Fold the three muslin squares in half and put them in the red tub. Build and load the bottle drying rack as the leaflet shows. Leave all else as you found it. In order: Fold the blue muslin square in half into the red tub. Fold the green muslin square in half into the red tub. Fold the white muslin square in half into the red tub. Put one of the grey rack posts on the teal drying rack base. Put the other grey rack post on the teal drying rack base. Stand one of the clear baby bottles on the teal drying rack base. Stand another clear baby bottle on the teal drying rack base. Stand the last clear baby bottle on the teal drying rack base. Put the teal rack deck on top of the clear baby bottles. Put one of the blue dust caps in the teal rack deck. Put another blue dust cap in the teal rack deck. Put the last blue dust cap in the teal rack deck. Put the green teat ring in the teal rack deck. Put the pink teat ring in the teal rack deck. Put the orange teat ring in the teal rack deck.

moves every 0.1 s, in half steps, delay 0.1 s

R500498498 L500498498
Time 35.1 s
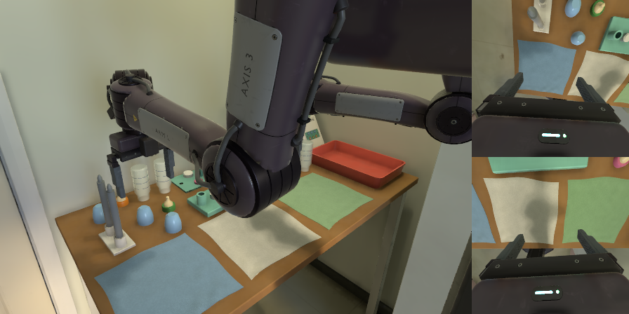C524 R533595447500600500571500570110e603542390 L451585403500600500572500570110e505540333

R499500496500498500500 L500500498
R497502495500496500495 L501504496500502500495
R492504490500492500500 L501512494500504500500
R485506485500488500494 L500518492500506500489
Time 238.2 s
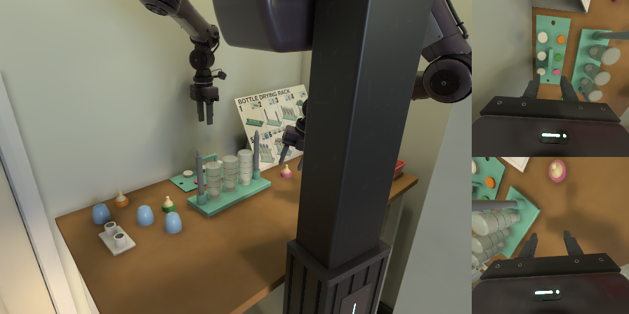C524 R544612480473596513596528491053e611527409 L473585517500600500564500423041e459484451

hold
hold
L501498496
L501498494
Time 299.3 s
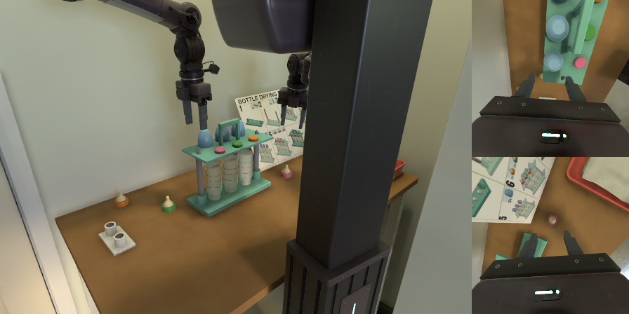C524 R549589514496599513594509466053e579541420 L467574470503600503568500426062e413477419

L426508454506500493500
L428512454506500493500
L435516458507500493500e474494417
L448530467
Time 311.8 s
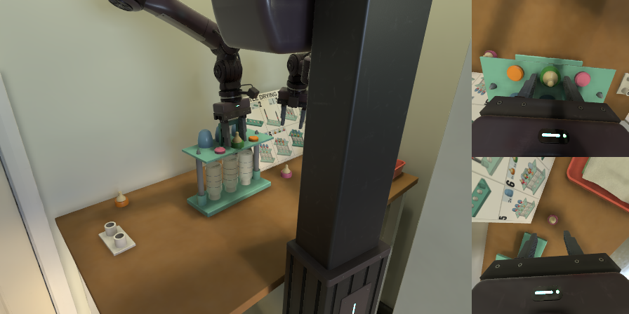C524 R549589514496599513594509466053e579541420 L500588474509599490427500432054e441481445

L501472494
L503460495500500500503
L504450493
L502446492
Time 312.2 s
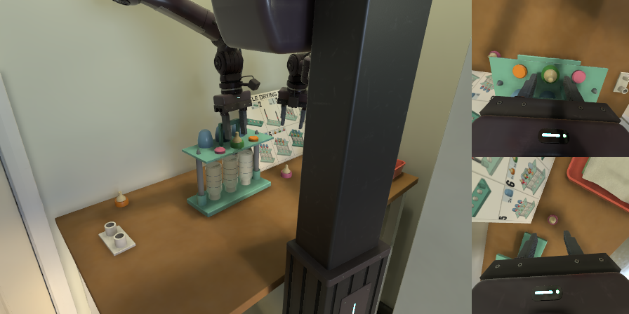C524 R549589514496599513594509466053e579541420 L501580473509599490427500432054e439477445

L500448492502498500500
L496452491502494500500
L484462489502486502500
L473472484501480504500
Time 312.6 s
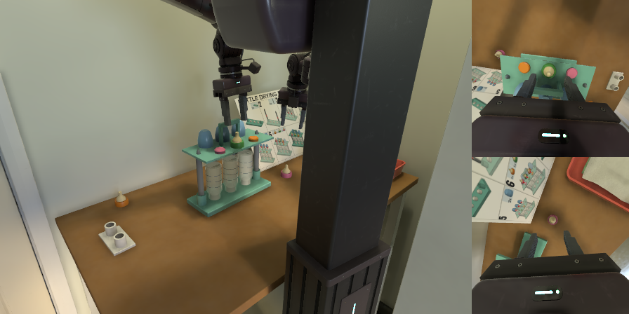C524 R549589514496599513594509466053e579541420 L499569472509599492431500428057e435472443

L461484482501474504500
L455490482503468505503e463492472
L451494480503466505500e463490470
L451494480503466507504
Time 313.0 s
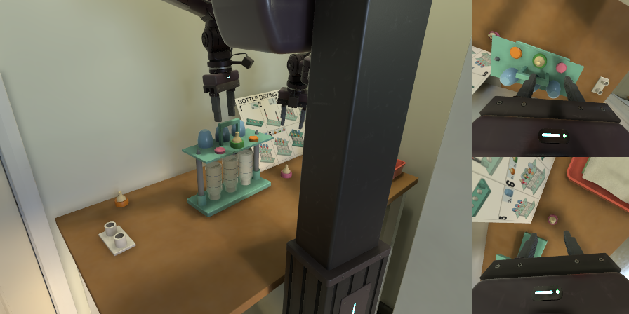C524 R549589514496599513594509466053e579541420 L490567468507600495449499414057e427470436

L453494480503466507500
L453494482503466505500
L451494482503466505500
L451494480503466507500
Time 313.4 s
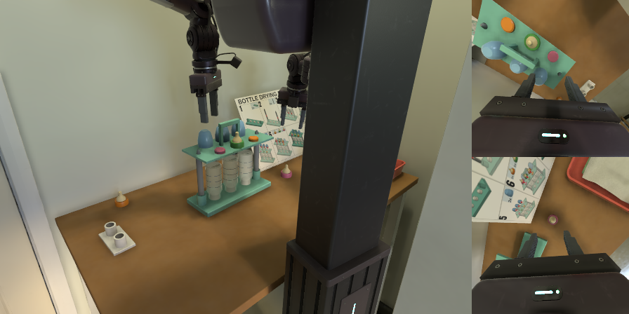C524 R549589514496599513594509466053e579540420 L479566465503600499474500403061e419469428

L453498482503466505500
R500500498500498500500 L454504486504466503500
R500504498 L455510489502466500500
R500504498500496498500 L457514491502466500500
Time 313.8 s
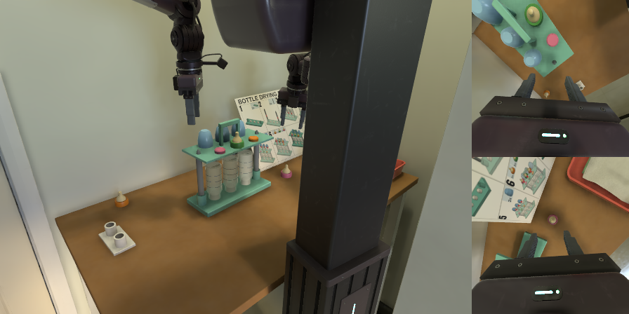C524 R549589514496599513594509466053e578541420 L468566462501600502501502400061e413470420

R501504496 L457516493504464501500
R503506496500496498503 L457518493504464499500
R503506496 L457518493504466499500
R500504498500496500500 L457518493504466499500e483502464
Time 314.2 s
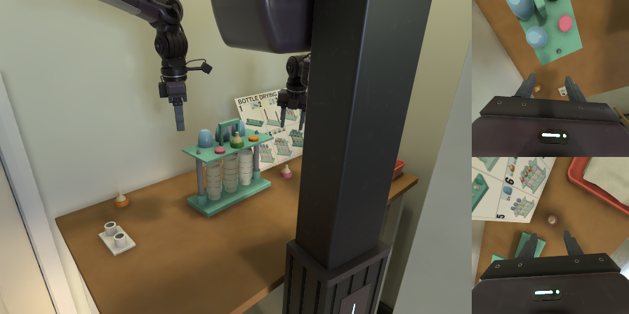C524 R549590513497599513595507469053e580540420 L458571461501600505528504404061e409473411

R500504498500496500500 L457518493504464499500
R500506498500496498500 L456516495504464499500
R500506498 L458516493504466499500
R502504498500496498500 L458516495504466499500
